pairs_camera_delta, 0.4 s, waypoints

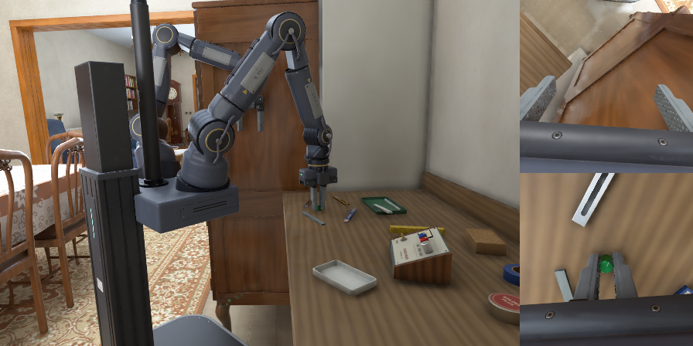R 186 104 1086, 4 98 19, 96 -9 27, 14. L -37 -172 1309, 4 98 18, -67 -11 73, 110. Camera 324, -4 -98 -18

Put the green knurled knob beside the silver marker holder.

R: position x=+0 y=+0 z=+0 rotation rx=+0.1 ry=+0.0 rz=+0.1 grip=+13 | L: rotation rx=+0.0 ry=+0.0 rz=-0.1
